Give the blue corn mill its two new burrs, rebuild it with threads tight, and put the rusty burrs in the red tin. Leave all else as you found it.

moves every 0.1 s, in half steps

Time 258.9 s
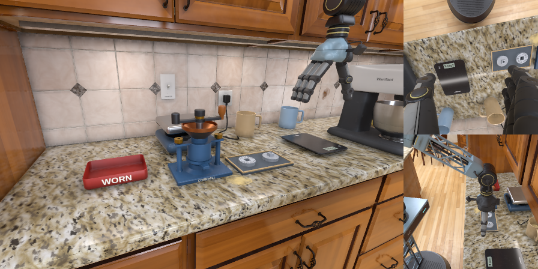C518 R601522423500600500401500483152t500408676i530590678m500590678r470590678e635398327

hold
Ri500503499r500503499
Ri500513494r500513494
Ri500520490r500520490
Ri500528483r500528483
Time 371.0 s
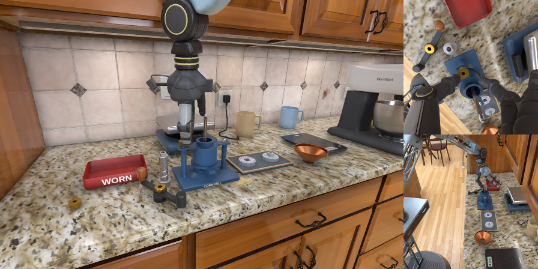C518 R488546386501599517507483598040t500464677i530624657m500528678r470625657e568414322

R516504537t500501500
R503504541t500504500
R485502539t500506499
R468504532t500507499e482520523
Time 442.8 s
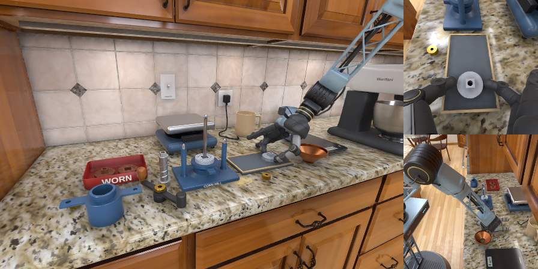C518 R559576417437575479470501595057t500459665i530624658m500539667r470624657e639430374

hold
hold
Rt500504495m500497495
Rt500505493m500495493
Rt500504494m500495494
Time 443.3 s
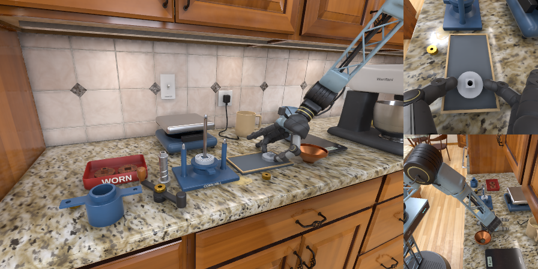C518 R559576417438575479470501595051t500462661i530624658m500536663r470624657e639430374

Rt500498503m500496498
Rt500499504
Rt500508500i500498502m500487495r500495504
Rt500518493i500495504m500476488r500493506
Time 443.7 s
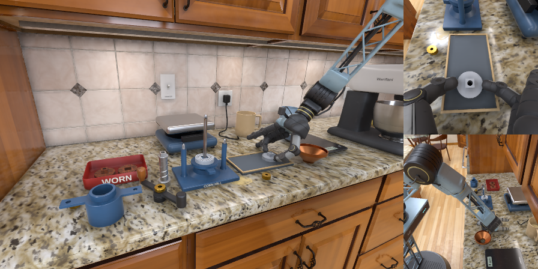C518 R559576417438575479470501595047t500462662i530623658m500533661r470624657e639430374

Rt500523490i500491507m500468482r500493506
Rt500522491i500492507m500469483r500492506
Rt500522489i500492506m500469484r500492506
Rt500521488i500492505r500492506
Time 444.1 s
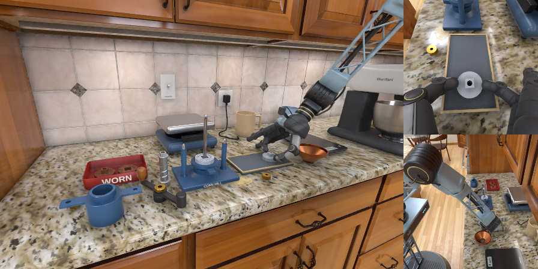C518 R559576417438575480470501595046t500463661i530615665m500533660r470620661e639430374

Rt500521489i500492505m500470485r500492506
Rt500520489i500492505
R499500498i500492505m500471485
R499498498i500492504m500471486r500492506
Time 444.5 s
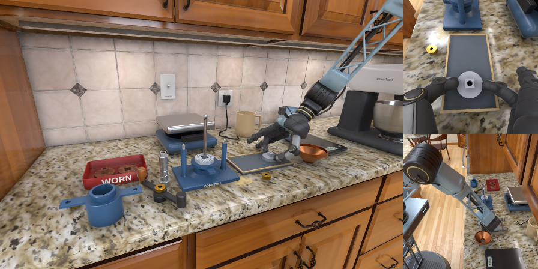C518 R559576417438576480470500595046t500463661i530604672m500533660r470618662e639430373

R499492498
R500486500
R500480500i500496502r500492505
R500470500i500496502r500492505
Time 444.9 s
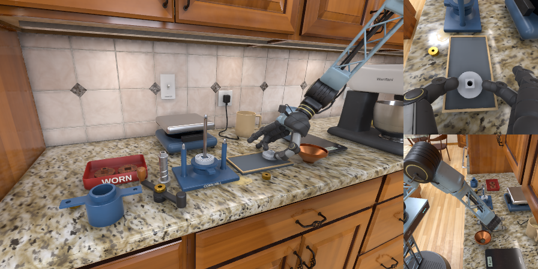C518 R559573417438575480470501595046t500463661i530598675m500533661r470611668e639428372

R497456499m500471486r500492505
R495438497500498500500r500492505
R484422490r500492505
R470410485500498500500
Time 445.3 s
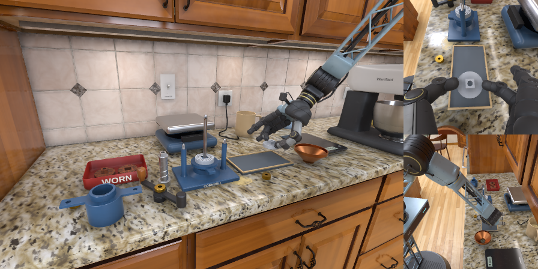C518 R558562416438575479469501595046t500463661i530595676m500533661r470601674e637421365

R453408478500496500500
R439412474
R430420468498496501500
R424428462498496501500
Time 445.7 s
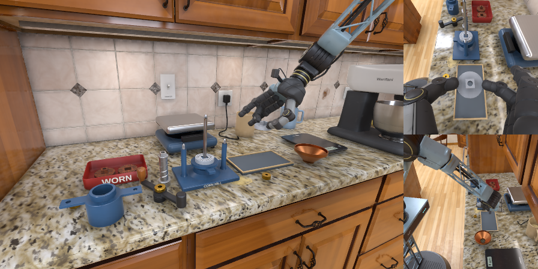C518 R546543410438576478467501594046t500463661i530595676m500533661r470598676e631412353

R420436461499496503500
R415442459501496502500
R410448458500496500500
R408454457500496500500
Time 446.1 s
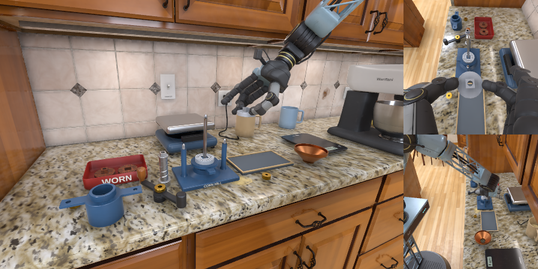C518 R528531402439576476465501594046t500463661i530595676m500533661r470598676e624407345

R408460457501496502500
R408466457
R412474458501498502500
R420482463500498500500
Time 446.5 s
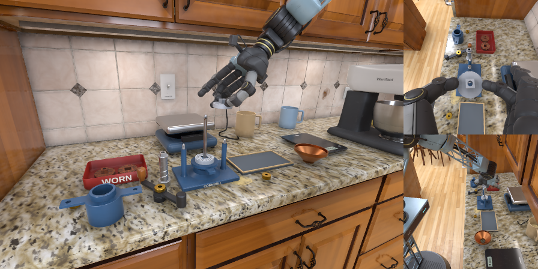C518 R509524393439575475462501593046t500463661i530595676m500533661r470598676e617406342

R439494470498498501500
R460504480t500519490m500472487r500500499
R477508489501500502500
R491504497r500499500
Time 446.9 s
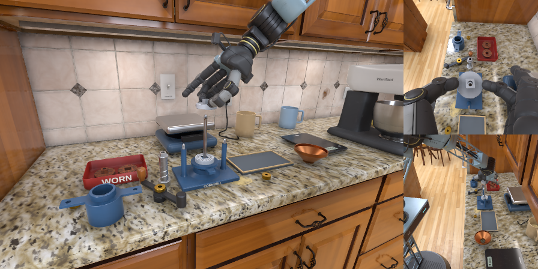C518 R499525388440575474461501592046t500463661i530595676m500533661r470597675e612407343

Rr500497501
Rt500522488m500467483
Rm500466482
Rt500522487
R502500499
R503506501t500522488m500467483e493500498
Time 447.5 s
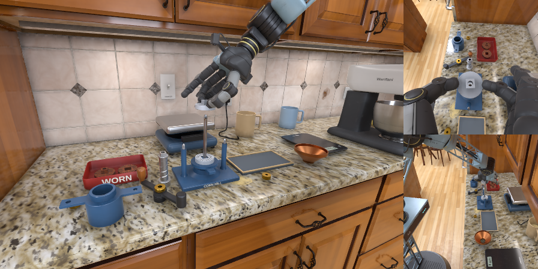C518 R498525388439575474462501592046t500463661i530595676m500533661r470595676e612407343

R503512501m500466482
R500518500
R502526499
R503536501
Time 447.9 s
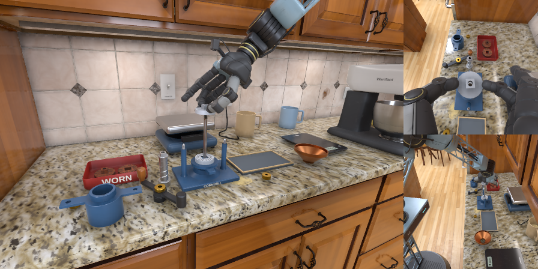C518 R499529388439575474462501592046t500463660i530595676m500533661r470595676e611408345

R502548499
R500564500
R500576500
R503580501
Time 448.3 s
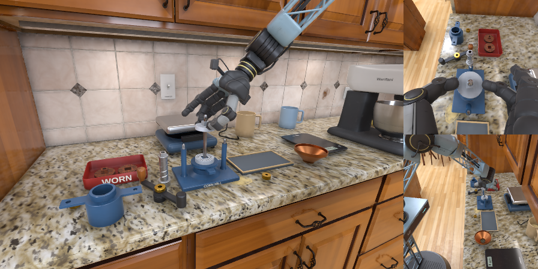C518 R498542388439575474461501592046t500463660i530595676m500533661r470594676e610414353

R503574501
R502560499
R502548499
R502534499
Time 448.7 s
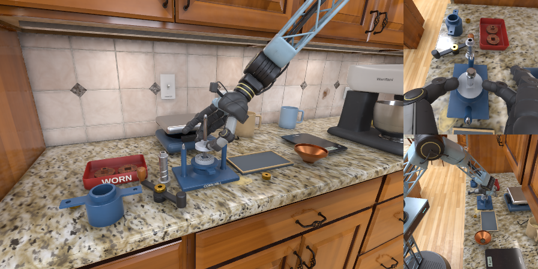C518 R499556388439575474461501592046t500463660i530595676m500533661r470594676e609421362

R502526499
R501518502
R503514501
R502510499
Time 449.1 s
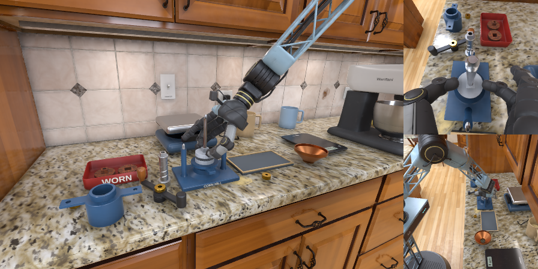C518 R499561388439575474461501592046t500463660i530595676m500533661r470594676e608424365

R502508499
hold
hold
hold
Rt500518491m500473488
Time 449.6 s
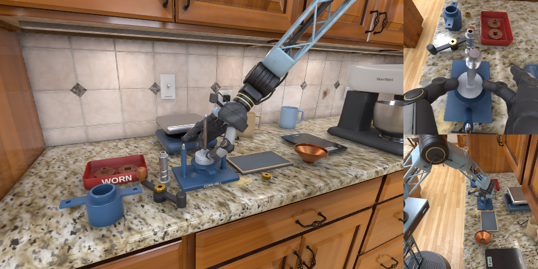C518 R499562388439575474461501592046t500463660i530595676m500533661r470594676e608425366

Rt500506497m500490497
R500500500t500500501m500500501
Rt500499501m500501502
Rt500499502
